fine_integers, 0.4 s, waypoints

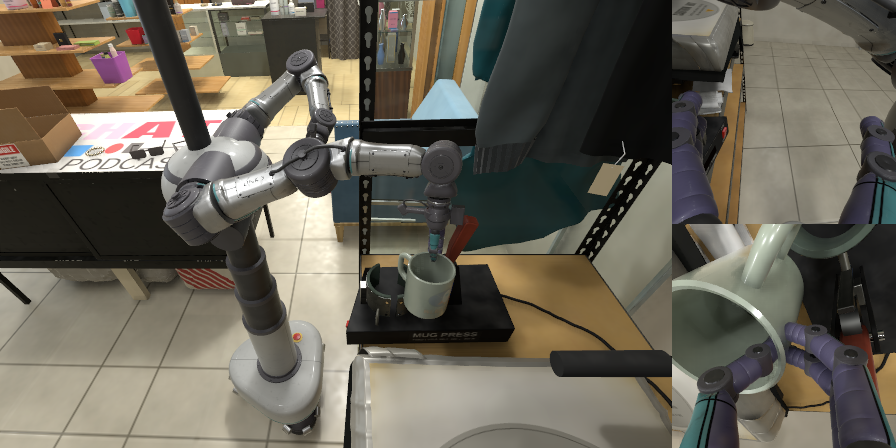R 465 -230 239, 2 -29 -96, 31 91 -27, 0, tips 0 -5 95, 8 5 96, -8 4 96. L 215 -37 292, -14 -97 -21, -99 14 3, 83, tips 0 50 96, 8 -49 97, -8 -49 97. Camera 324 -649 685, -6 75 -66, 100 4 -4
46486,-23044,23875,4723,30106,-4409,0,0,-462,9501,760,466,9632,-760,359,9565,21489,-3667,29210,12621,-14127,9851,8320,0,5004,9598,760,-4935,9670,-760,-4935,9670

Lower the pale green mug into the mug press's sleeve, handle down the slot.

43600,-18954,23898,12202,28747,-4640,0,0,2397,6732,760,-2170,7585,-760,-2035,7865,21466,-3657,29214,12619,-14130,9856,8320,0,5004,9598,760,-4936,9670,-760,-4936,9670
